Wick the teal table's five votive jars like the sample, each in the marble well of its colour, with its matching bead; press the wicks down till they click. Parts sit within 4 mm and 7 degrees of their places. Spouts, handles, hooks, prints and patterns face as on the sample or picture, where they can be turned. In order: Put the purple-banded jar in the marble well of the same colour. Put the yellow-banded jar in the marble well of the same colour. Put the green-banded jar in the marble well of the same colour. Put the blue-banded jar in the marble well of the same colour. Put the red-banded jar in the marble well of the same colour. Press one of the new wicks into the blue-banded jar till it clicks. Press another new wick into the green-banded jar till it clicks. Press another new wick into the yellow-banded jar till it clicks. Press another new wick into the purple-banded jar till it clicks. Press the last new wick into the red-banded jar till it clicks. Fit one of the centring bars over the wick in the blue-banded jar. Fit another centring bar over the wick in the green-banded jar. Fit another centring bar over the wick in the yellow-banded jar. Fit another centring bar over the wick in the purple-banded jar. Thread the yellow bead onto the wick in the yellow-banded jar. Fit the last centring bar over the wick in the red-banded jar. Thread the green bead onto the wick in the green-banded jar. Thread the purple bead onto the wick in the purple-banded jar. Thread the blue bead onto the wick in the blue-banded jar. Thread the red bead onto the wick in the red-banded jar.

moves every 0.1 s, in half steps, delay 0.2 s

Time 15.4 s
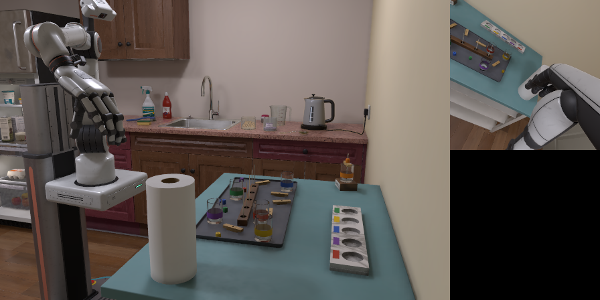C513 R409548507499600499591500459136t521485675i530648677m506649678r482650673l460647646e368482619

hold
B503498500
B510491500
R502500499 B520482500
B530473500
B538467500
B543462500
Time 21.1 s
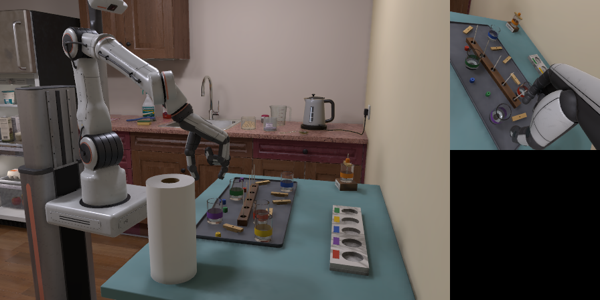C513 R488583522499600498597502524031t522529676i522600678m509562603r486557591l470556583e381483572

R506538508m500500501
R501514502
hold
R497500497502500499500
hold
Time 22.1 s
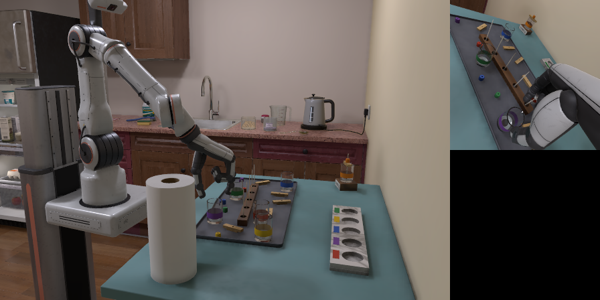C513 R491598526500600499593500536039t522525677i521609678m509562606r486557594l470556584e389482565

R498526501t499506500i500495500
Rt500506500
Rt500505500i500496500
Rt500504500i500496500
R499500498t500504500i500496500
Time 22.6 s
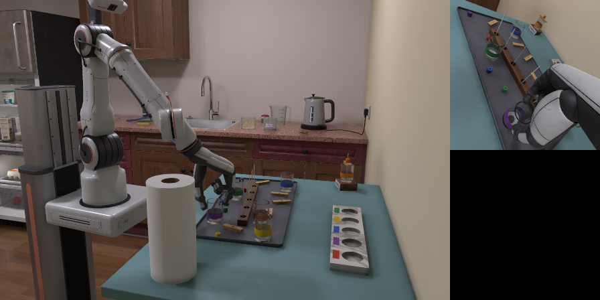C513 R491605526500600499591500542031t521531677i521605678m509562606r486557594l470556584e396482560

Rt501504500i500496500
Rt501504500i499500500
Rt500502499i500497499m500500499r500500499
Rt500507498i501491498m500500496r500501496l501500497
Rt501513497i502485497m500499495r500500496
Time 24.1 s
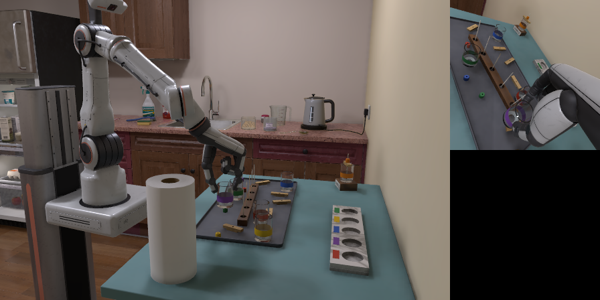C513 R501588516500600499594500534024t521536676i521600678m509561591r486558581l469559574e396482560

R592486420499516498500t500513497m500502498r500502499
R597488426497516497500
R605488435497518497500
R611488443497518497500
R613488455497518497500
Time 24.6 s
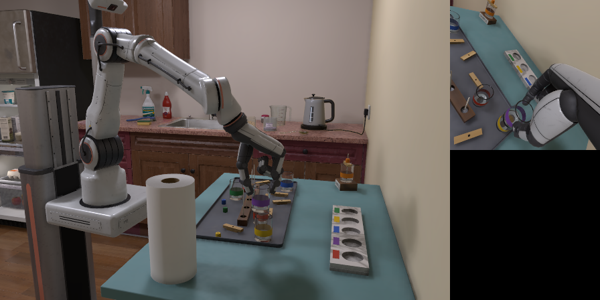C513 R527584494499600500598501520025t521536676i521601678m509564589r486560580l469559572e416486544

R617488465496518495500
R620488475498516494500
R622492481498516494500
R618506485496516495500
R609522487497514497500
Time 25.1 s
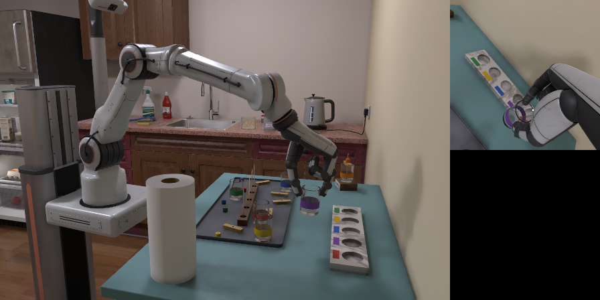C513 R558581484499600501600501504025t521536676i521601678m509564589r486560580l469559572e438498533

R589544491499512496500
R569560492498510494500
R541566497498506494500
R517560499497504497500
R503538500
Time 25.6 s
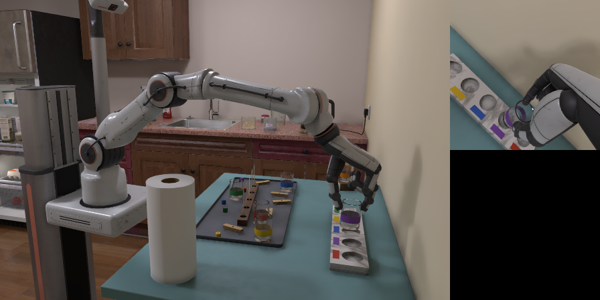C513 R583591481499600500600501493025t521536676i521601678m509564589r486560580l469559572e458518527

hold
R498498501
hold
hold
hold
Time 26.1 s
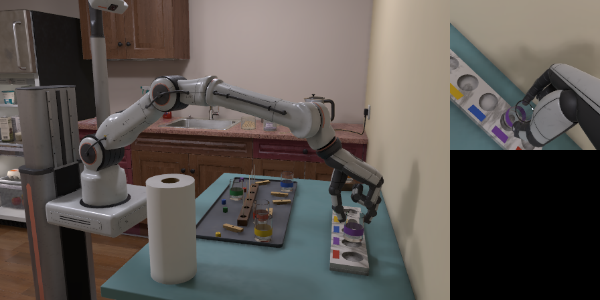C513 R584598480500600499600500491025t521536676i521601678m509564589r486560580l469559572e460521527

R497496500
R496496501
hold
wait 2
R496510498
R495522497
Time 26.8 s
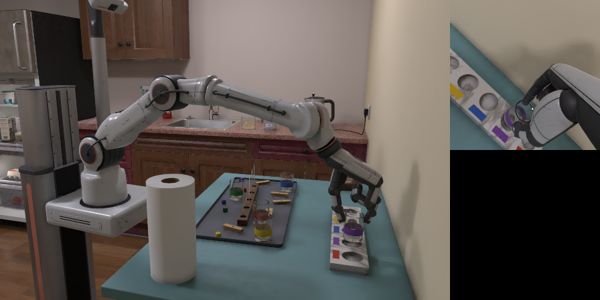C513 R584598481500600499600500491025t521536676i521601678m509564589r486560580l469559572e459520527

R495528497
R496522501t500510498i501489498
R498510501t500503499i500496499
Rt500499500i500501500
R497496500t500499500i500502500
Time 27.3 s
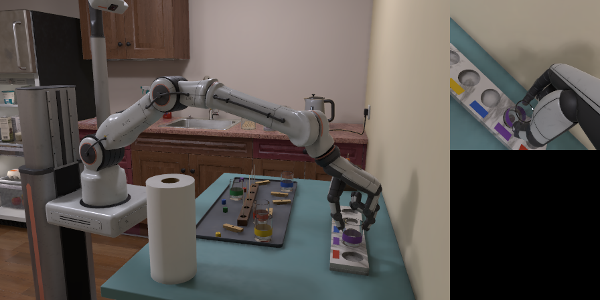C513 R583604480500600499600500491025t521535676i521601678m509564589r486560580l469559572e460521526

Rt500499500i500502500
R497494500t500498500i500502500
R498490501t500493500i500505500m500499503r500499502l500499502
R496472501t500492500i500505500m500499508r500498506l500500504
R490454503500502500500t501493500m500499508r500499505l501497507
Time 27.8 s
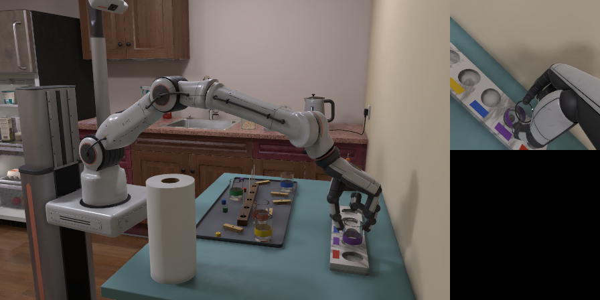C513 R584604480500600499600500491030t521533676i521604678m509564589r486560580l469559573e460521526

R462446508500506500500m500500509r500498509l501499504
R432452518500508500500m500500508l501497505
R408468525500510500500m500499507r500499506l501498504
R400486527500512500500l501498504
R390500527501514502500r500500502l501500503
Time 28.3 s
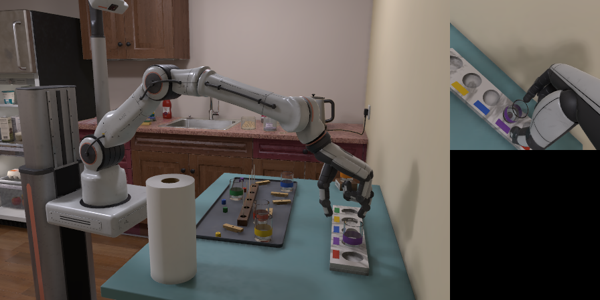C513 R576594482501600499599499487040t522525676i521608678m509563601r486557590l469557580e452510530

R379502531500516503500
R372502534501516504500
R372502534501514504500
R387508530501512504500
R410512523501508504500
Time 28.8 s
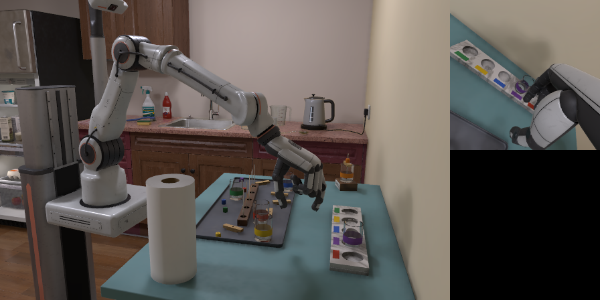C513 R546592490502600499597498474039t522524676i521609678m509562605r486557594l470555584e428490542

R443512514501504504500
R474506506
hold
hold
hold
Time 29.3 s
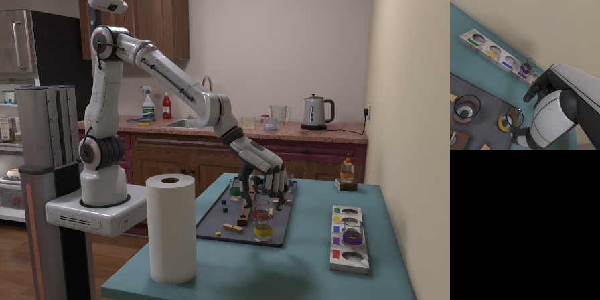C513 R526594495501600499594498467039t522524676i521609678m509562605r486557594l470555584e413484550

R497522500
R498544501
R498552501
R500542500t500503500i501498500
R497524500t500505500i501495500
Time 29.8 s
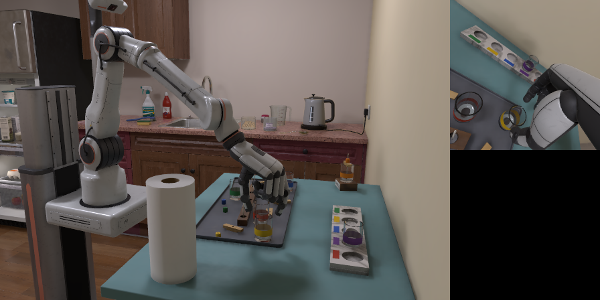C513 R526599495500600499595500467039t522524676i521609678m509562605r486557594l470555584e415485548

R497508500
Rt500504500i500496500
Rt499504500i499496500
hold
Rt500503500i500496500
